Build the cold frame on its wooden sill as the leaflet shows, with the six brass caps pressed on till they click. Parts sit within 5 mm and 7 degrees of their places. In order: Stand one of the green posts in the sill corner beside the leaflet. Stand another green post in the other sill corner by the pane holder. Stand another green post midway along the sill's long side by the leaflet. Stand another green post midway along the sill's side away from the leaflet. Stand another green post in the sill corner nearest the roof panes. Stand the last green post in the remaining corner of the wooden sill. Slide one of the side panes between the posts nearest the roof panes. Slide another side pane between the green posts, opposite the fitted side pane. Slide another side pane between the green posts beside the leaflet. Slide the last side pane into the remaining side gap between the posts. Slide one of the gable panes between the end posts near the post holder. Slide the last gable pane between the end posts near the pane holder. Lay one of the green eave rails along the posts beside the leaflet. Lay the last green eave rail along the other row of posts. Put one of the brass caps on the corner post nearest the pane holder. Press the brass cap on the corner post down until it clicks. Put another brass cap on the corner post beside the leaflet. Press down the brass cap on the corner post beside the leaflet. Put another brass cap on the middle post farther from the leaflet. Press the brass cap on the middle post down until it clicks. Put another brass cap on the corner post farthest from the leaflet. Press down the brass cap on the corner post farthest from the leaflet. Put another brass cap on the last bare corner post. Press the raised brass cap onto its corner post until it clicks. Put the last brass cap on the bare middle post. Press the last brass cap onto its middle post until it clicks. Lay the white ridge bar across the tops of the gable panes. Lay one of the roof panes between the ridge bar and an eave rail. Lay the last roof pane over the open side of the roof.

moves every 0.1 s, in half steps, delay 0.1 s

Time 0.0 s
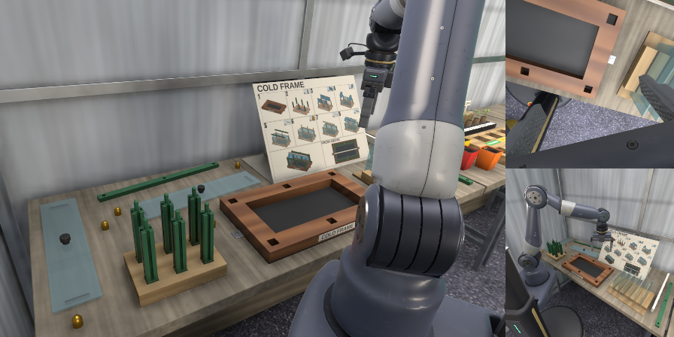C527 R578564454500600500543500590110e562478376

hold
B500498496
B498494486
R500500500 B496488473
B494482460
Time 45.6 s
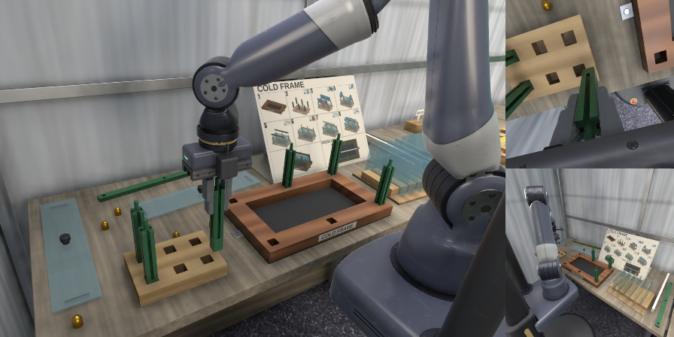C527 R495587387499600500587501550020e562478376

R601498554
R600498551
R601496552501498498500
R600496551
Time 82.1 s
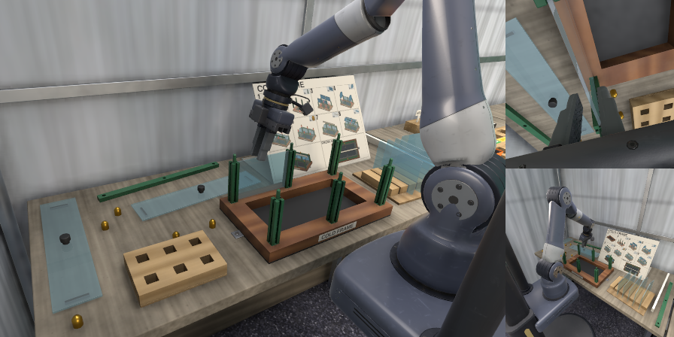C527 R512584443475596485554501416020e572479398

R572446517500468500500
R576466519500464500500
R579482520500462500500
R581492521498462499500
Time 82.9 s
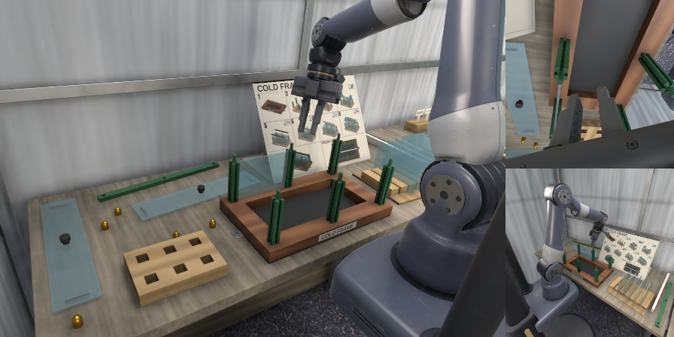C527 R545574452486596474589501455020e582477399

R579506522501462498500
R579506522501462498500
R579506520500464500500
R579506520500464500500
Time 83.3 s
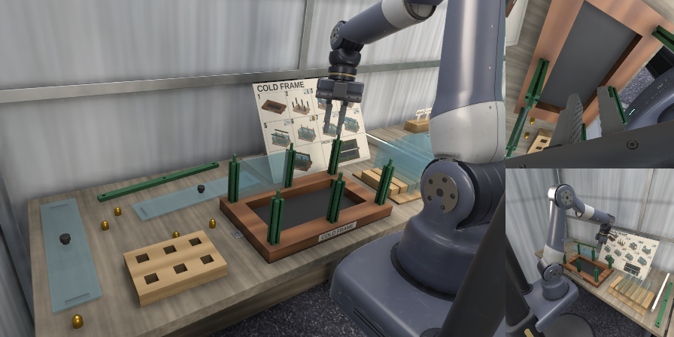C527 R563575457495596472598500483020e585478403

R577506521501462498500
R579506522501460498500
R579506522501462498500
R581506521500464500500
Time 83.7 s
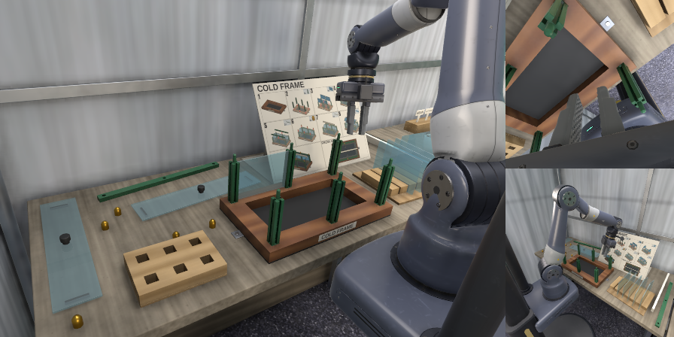C527 R580576461503596471599500511020e589479406

R585506523500462500500
R592508527501462498500
R597508530501470498500
R602510530501478498500
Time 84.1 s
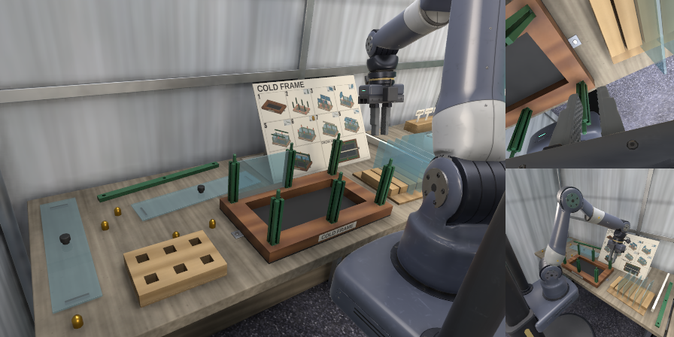C527 R599578467511596473593500538020e594481410

R594514528501488498500
R579514522
R555516515
R532514507
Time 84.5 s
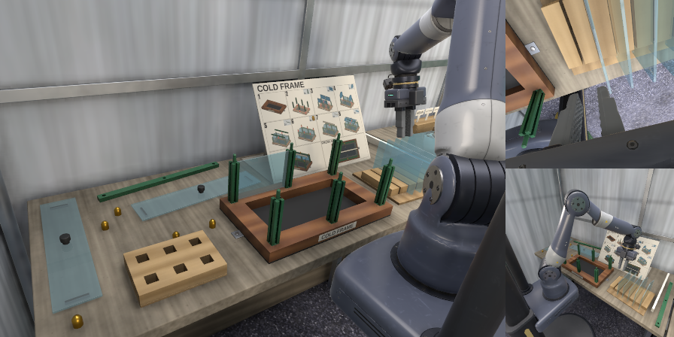C527 R618581472513596474590500544020e600484415

R515508506
hold
hold
hold
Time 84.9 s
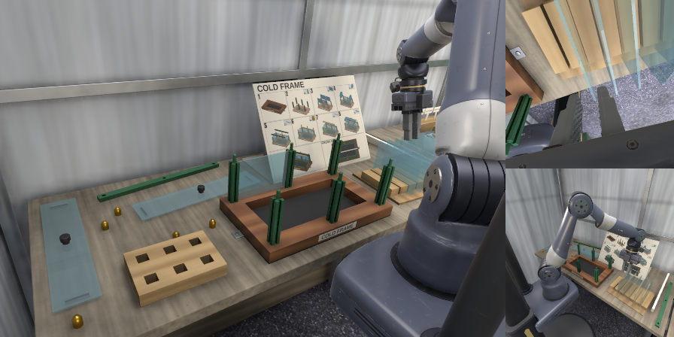C527 R621583473514596474590499544020e601485417

hold
hold
R497500496
hold
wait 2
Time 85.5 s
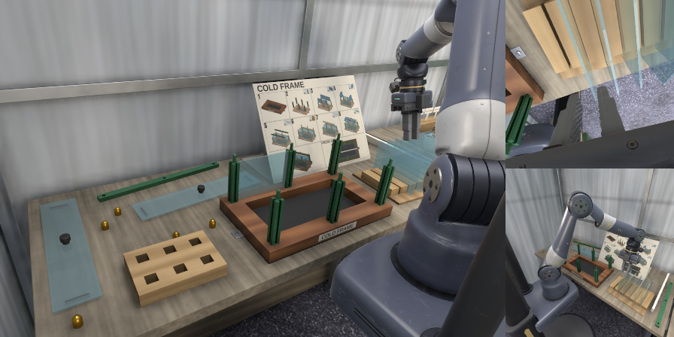C527 R621583473514596474590499544020e601484416

R498510499
R498524499499498502500
R500544500
R501556498
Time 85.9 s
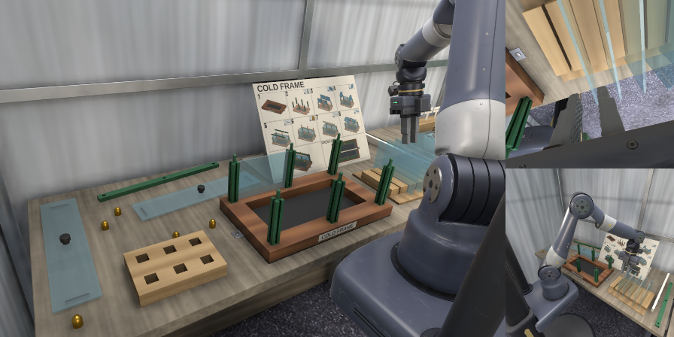C527 R620588473513596474589500545020e601486419

R501556498
R501544498
R501534498
R498522499
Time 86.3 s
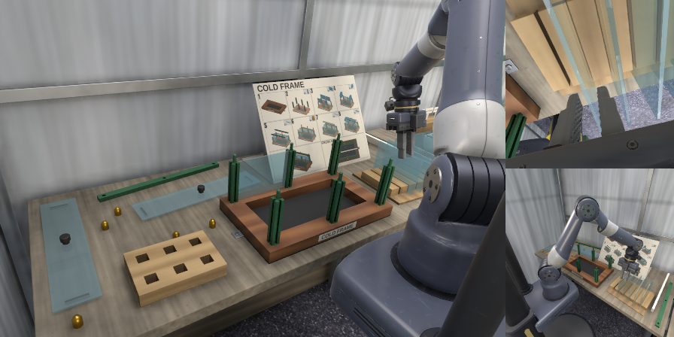C527 R620598473513596474589500545020e602489424

R498512499
hold
hold
R501498498500500500480
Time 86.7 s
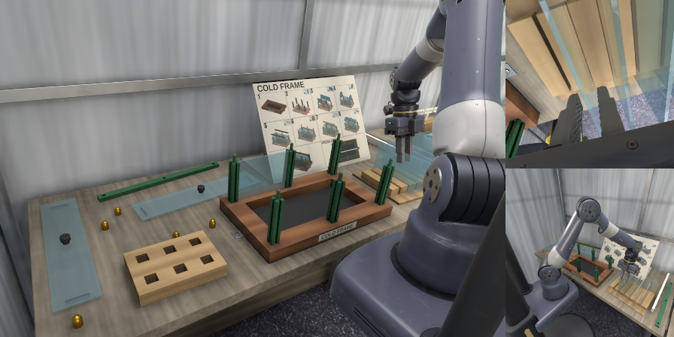C527 R620600473513596474589500545020e602490425

hold
R500500500
R500500500
hold
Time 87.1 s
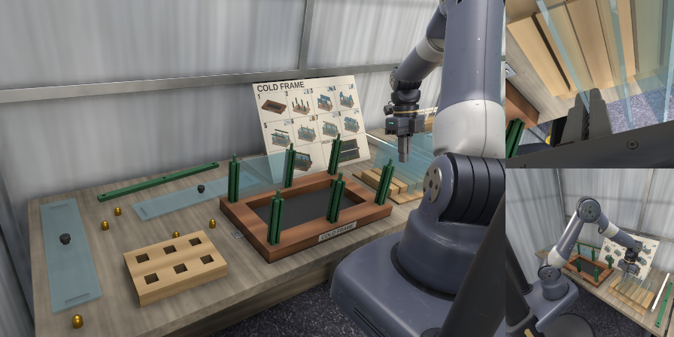C527 R620600473513596474589500545003e602490425

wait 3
R501490498
R501476498
R500460500
R498446499500502500500
R496428495500504500500
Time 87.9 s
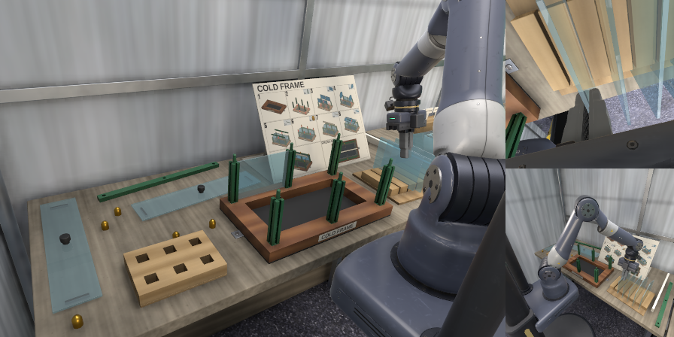C527 R620594473513596474589500545003e601487421

R491410491500508500500
R481402481500518500500
R467404472500528500500
R456414464500534500500
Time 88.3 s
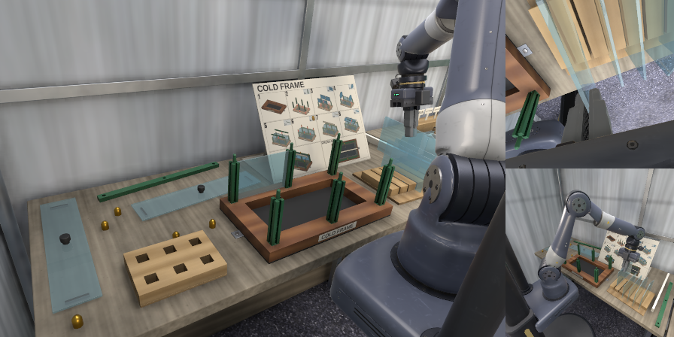C527 R617575470510596473593500536003e599481410

R450432457498536499500
R443448453497538501500
R438458450499538502500
R435468447500538500500
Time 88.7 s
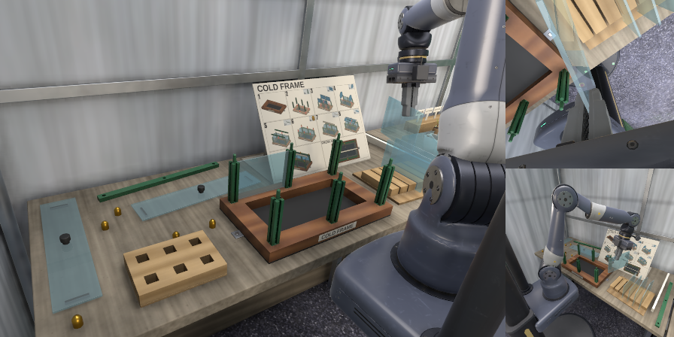C527 R605561461503596471600500509003e596476398

R433476443500538500500
R433482443499538502500
R432484445499538502500
R432486445500538500500
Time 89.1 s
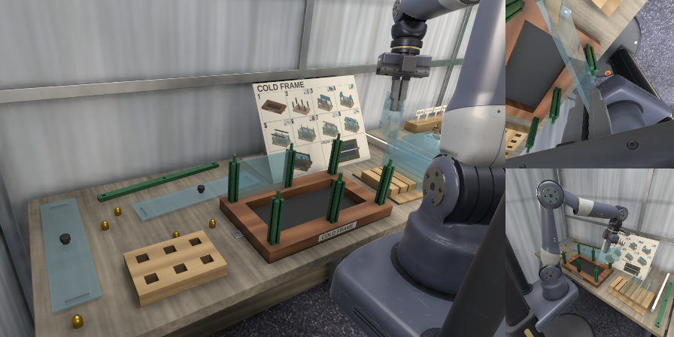C527 R590556449494596471598500480003e593473384

R430486444500538500500
R431486447499538502500
R429486446499538502500
R431486447501538503500
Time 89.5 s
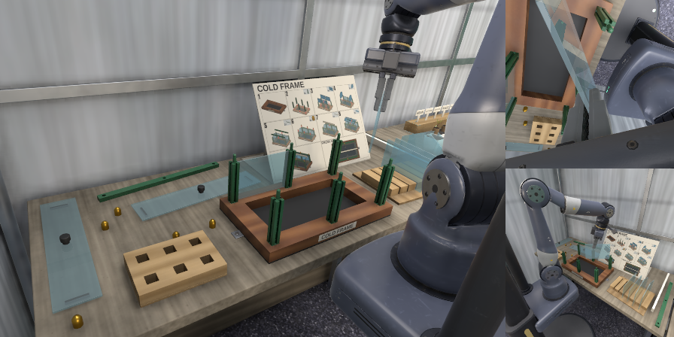C527 R575553437486596474588500452003e594472371

R432486445502538501500
R432486445500538500500
R431486447499538502500
R424488443499538502500
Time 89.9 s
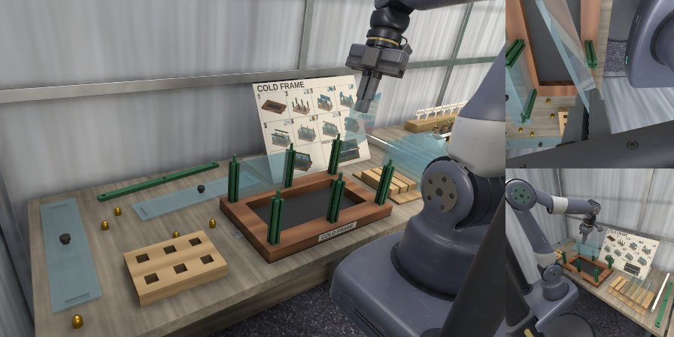C527 R560550425480596479571500430003e598473359

R419492438499536502500
R418502436499526502500
R423514436500516500500
R433530446500510500500
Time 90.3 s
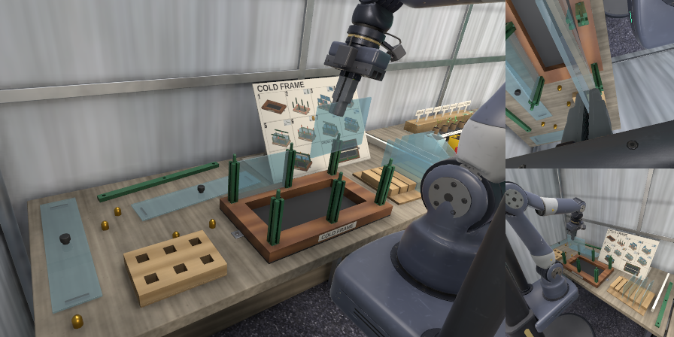C527 R542550411475596484553500415003e607474355

R450546461
R473544482
R489534495
R498520499
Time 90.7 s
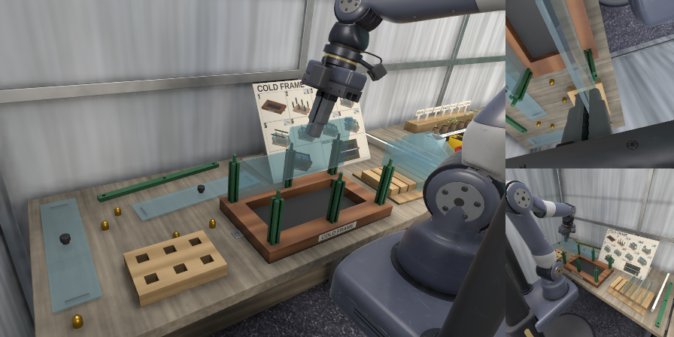C527 R533558404475596485550500414003e606474360

hold
hold
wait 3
R501498503
hold
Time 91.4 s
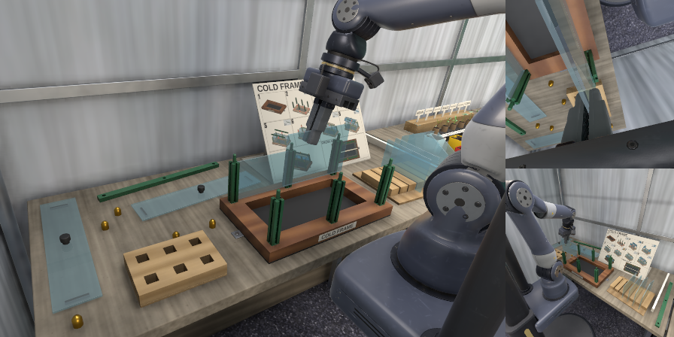C527 R533560404474596485551500414003e606474360

R501500503
R502500501
hold
R502500501
R500504500
R498510499502500501500
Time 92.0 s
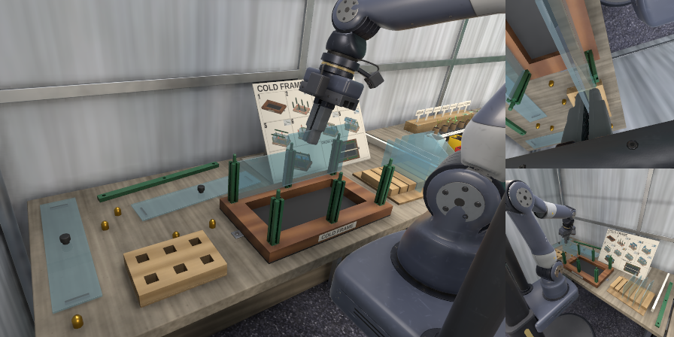C527 R533560404474596485551500414003e606473360

R500518500
R502524501
R502524501
R502524501
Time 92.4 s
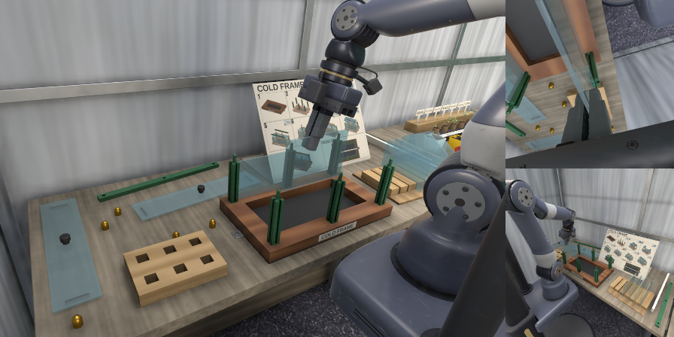C527 R533565404474596486551501414003e604473361

R500520500
R500514500
hold
hold
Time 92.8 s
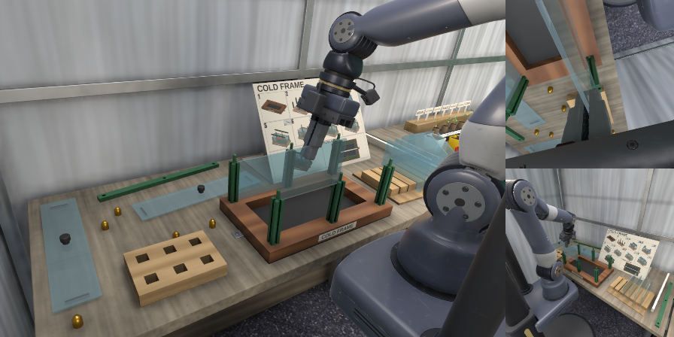C527 R533569404474596486551501414003e603473363

R502500501
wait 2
R502514501
R502532501
R499554502
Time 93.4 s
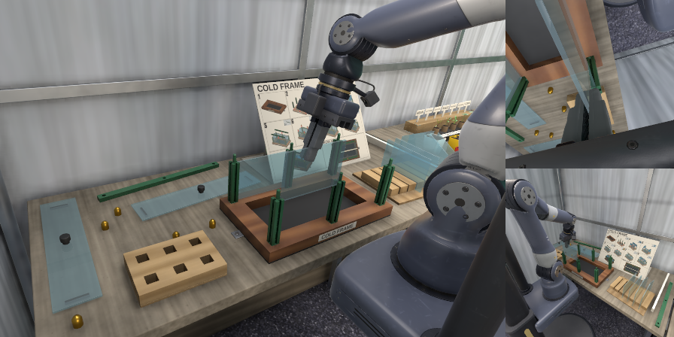C527 R533571404474596486551501414003e601473364

R500568500
R502574501
R502570501
R502556501
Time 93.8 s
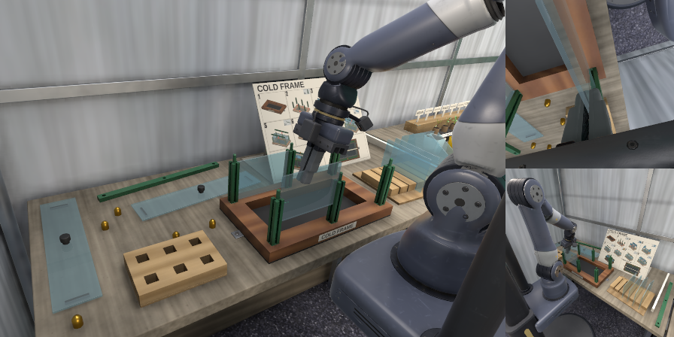C527 R533586404474596486551501414003e592472373

R502540501
R502524501
R502512501
R502504501
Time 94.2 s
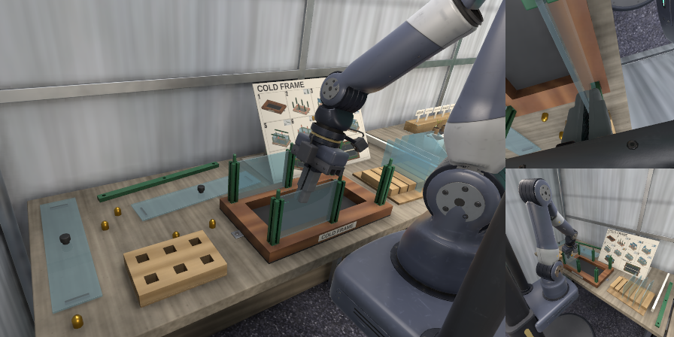C527 R533594404474596486551501414003e587472377

hold
hold
R500502500500500500517
hold
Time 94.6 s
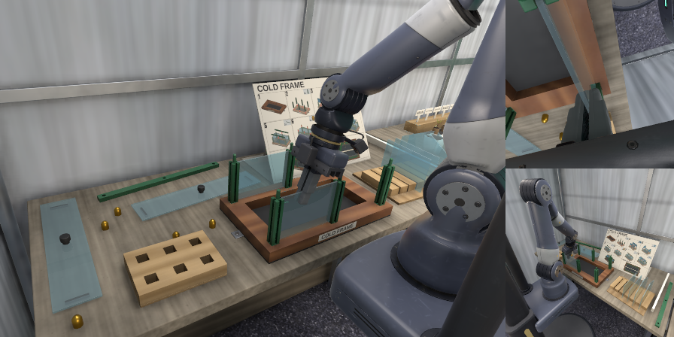C527 R533594404474596486551501414004e587473377

hold
hold
R502492501
R502484501
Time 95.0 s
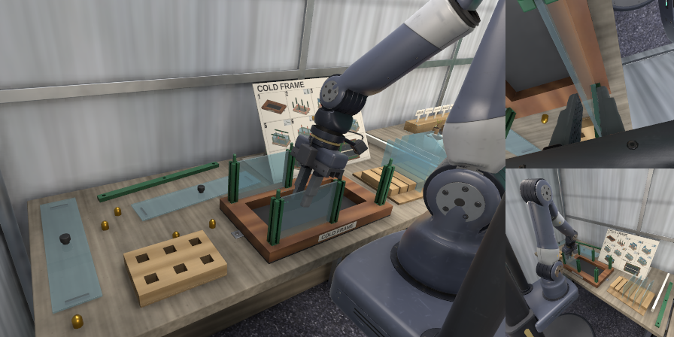C527 R533594404474596486551501414020e587472377

R505470503
R513452509500498500500
R532442525500490500500
R556444544500478500500
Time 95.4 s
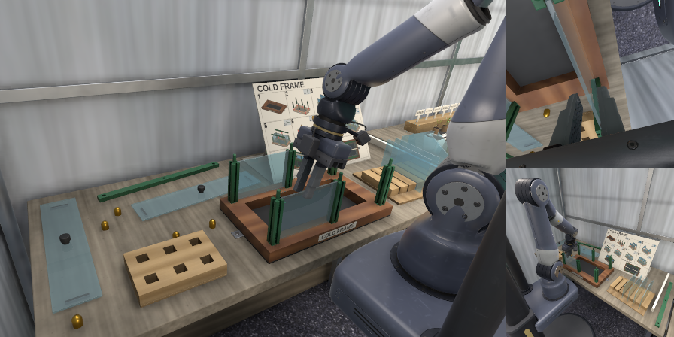C527 R535586406474596486552501415020e594472370

R569458553500470500500
R571474554500466500500
R570486552498462499500
R570492552499460497500
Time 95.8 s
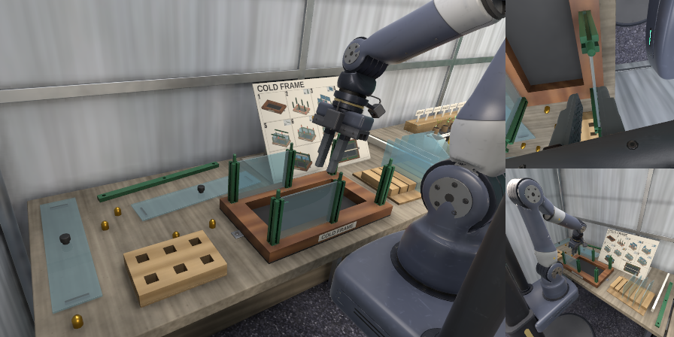C527 R549578417478595480570501428020e594472370

R567496553501462498500
R569498553501462498500
R570498552501460498500
R569498553500460500500
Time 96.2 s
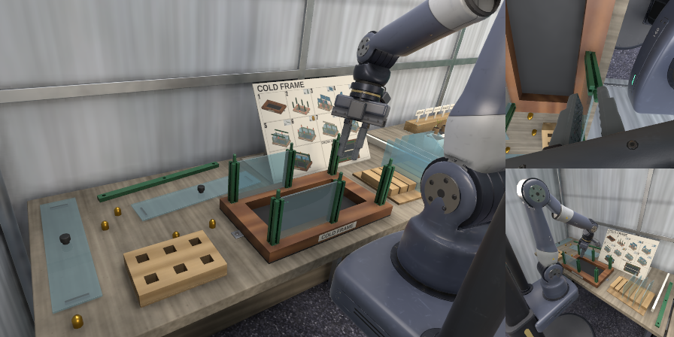C527 R564577428485596475587501451020e592472378

R566500552500462500500
R567500553501462498500
R570500552501460498500
R568500551501460498500
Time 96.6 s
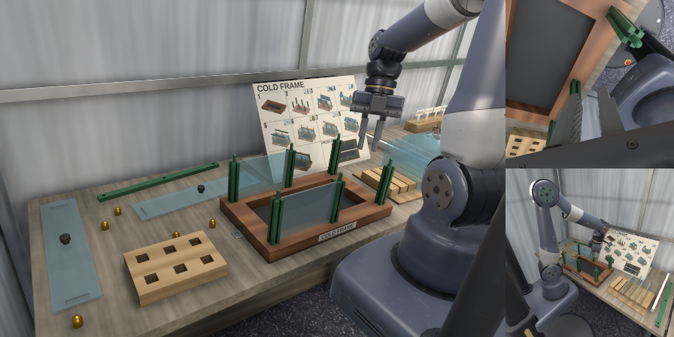C527 R579576439493596472598501478020e592474387

R569498553501460498500
R567498553500462500500
R566498552500462500500
R567498553501462498500
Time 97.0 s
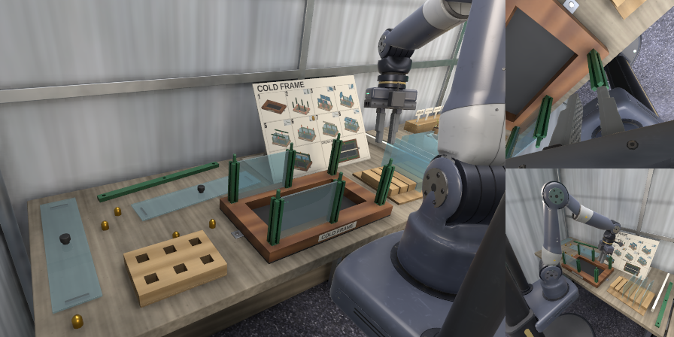C527 R594576450501596471600501508020e594476397

R570498556501462498500
R575500559501462498500
R580502563501468498500
R584506568501474498500
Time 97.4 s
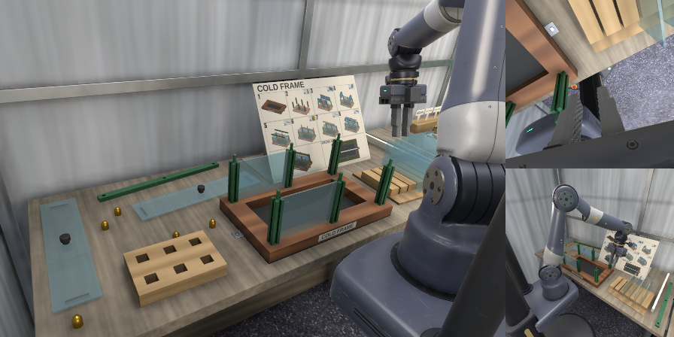C527 R610576463510596473594500535020e597480407

R580512563500484500500
R569520553
R552526540503498499500
R528528524
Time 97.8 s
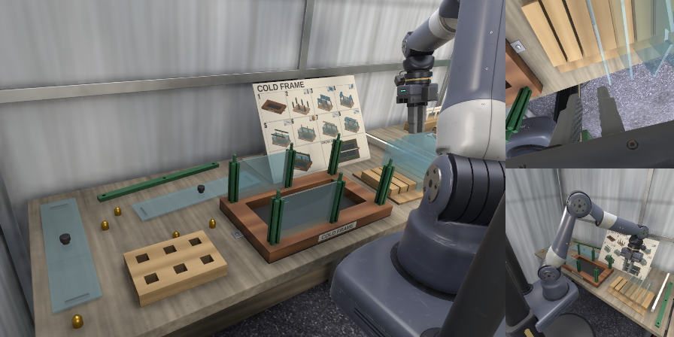C527 R626579476512596473590501544020e604486418

R512522508
hold
R500500500
hold
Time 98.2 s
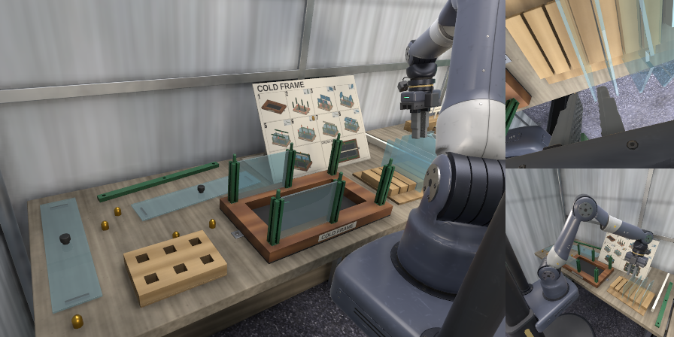C527 R629583478513596474589500545020e604487420

hold
R499500497
R499502497
R499510497
R499524497498500499500
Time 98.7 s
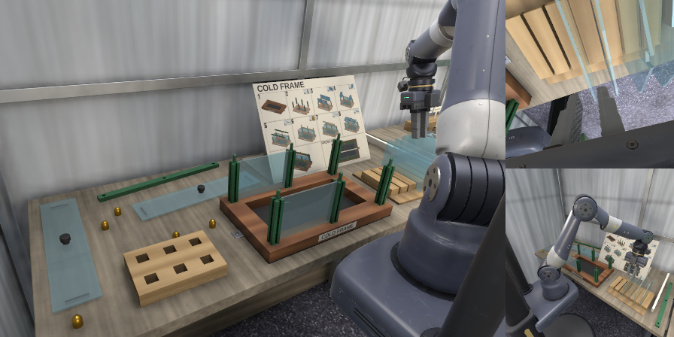C527 R629583478513596475589500545020e604487421

R499542497
R501556498
R501554498
R501546498
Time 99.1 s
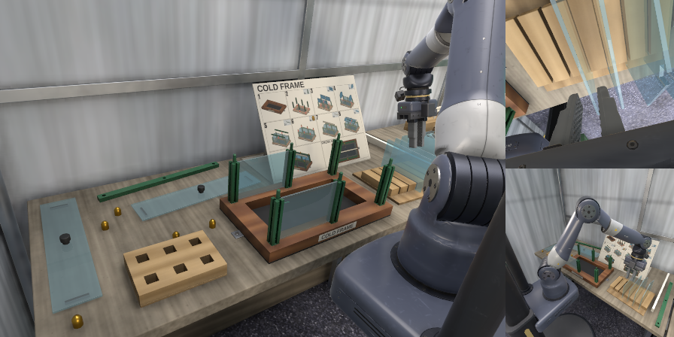C527 R629593477513595473589500545020e605491425

R500532500
R499522497
R499512497
hold
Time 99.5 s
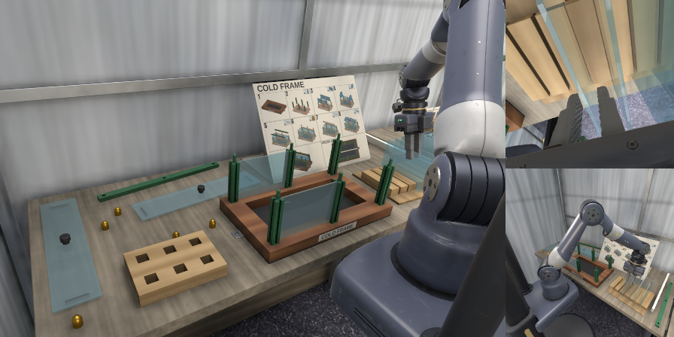C527 R629600477513596474589500545020e606493428

hold
R500498500500500500480
hold
R501500498
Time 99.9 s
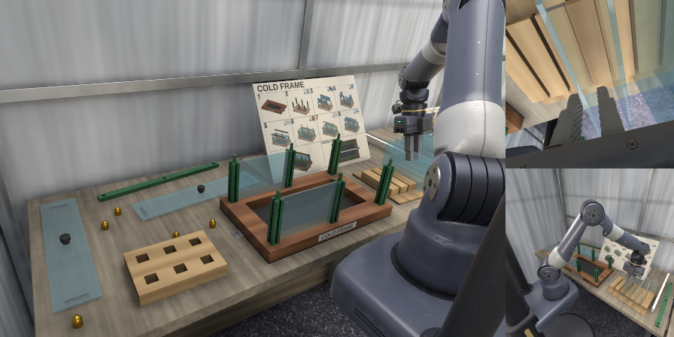C527 R629600478513596474589500545011e606493428

hold
hold
hold
R501490498
R501478498
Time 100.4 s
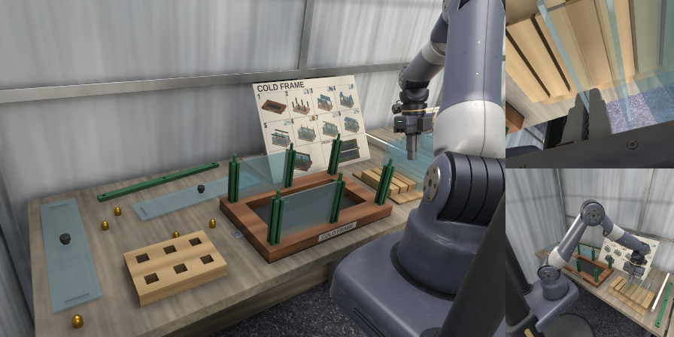C527 R629600478513595473590500545003e606493427

R500460500
R494448499
R470442493501508498500
R446444488500516500500
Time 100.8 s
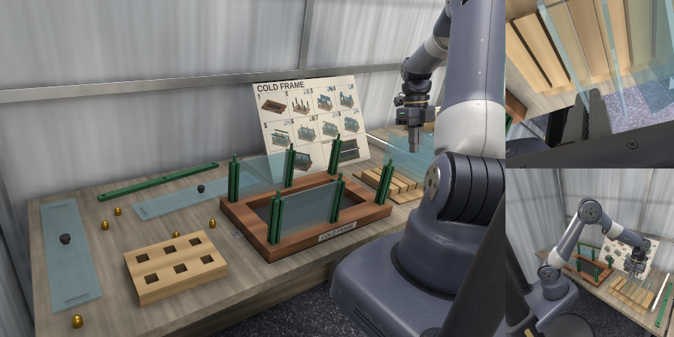C527 R627591477513596474590500544003e604489423

R435452487500526500500
R435462487500534500500
R439468487499538502500
R446472488499538502500
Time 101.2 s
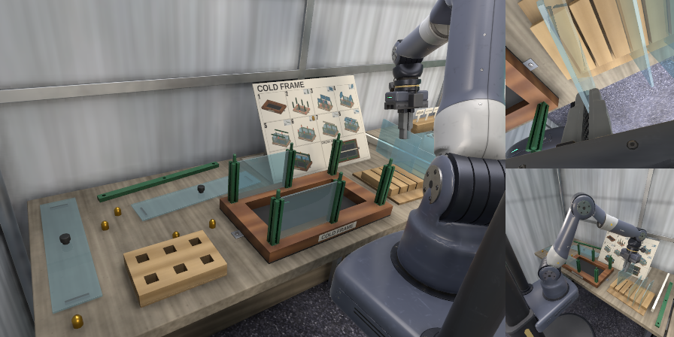C527 R614581475508596472597499524003e599485418

R447474489500536500500
R446474491500538500500
R446474491502538501500
R447474489502536501500
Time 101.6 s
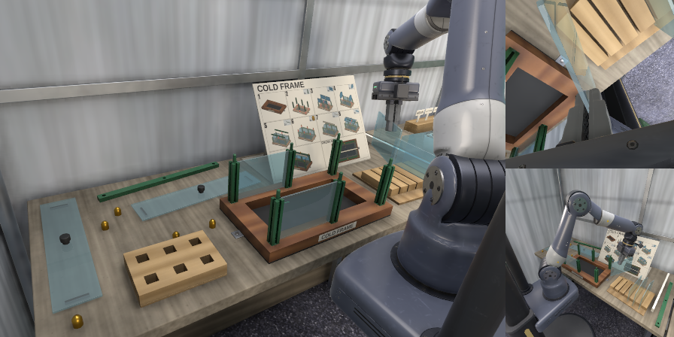C527 R602576473499596471600499495003e596483414

R446474488499536502500
R446474491499538502500
R448476491500538500500
R446474491500538500500
